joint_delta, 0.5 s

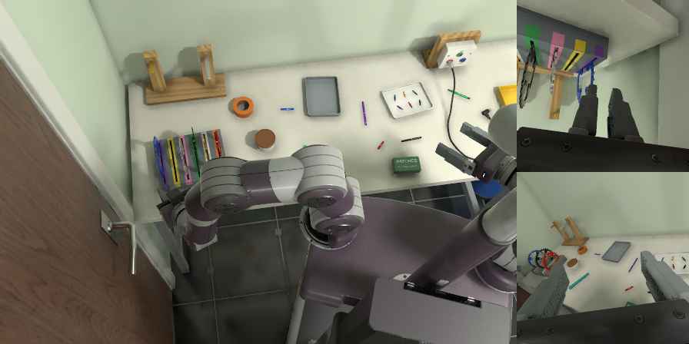R joints 19 -4 62 124 -78 -78 -169, 332 -57 260, 51 84 -21, 81 -55 -22, 94. L joints 108 19 64 89 -64 -52 4, 91 601 110, 54 63 -56, -72 69 7, 18. Torso joints 741. Base. Camera -344 248 1365, 40 10 -91, 25 -97 0

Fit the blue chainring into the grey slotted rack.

R499499500500501500500500 L514535471493427500558500 B500500500
